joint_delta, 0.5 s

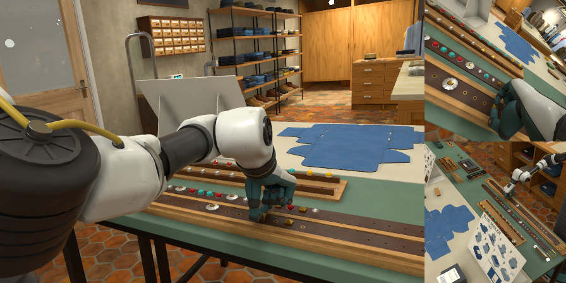R joints -12 56 102 49 -50 16, 410 -465 24, -4 8 -100, 100 -4 -4, 3, tips 18 33 107, 18 57 108, 7 45 63, -10 42 56, -22 41 51. Torso joints 418. Base. Camera -107 -703 343, 81 53 -27, 52 -85 -10

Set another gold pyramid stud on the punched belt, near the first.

R502496496500499495497t500504498i500495498m500500500r500500500l501500501 B500500500
